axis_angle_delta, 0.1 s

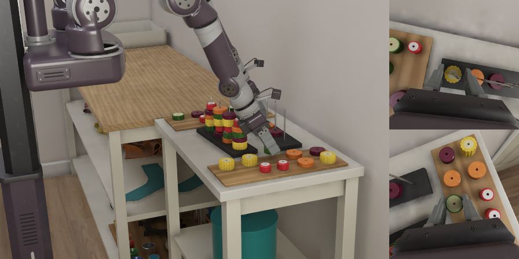R 528 -185 44, 50 -7 -87, -15 -99 0, 39. L 613 92 56, 51 1 -86, 2 -100 0, 48. Base. Camera -131 -1592 638, 28 90 -33, 95 -31 -4

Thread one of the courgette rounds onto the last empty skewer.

right position: 1.0 1.8 3.4; rotation: 0.02 0.05 1.00 1.0; gripper: 3.7
left position: -0.1 0.2 4.4; rotation: 0.07 0.12 0.99 0.5; gripper: 5.4
base: 0.0 0.0 0.0
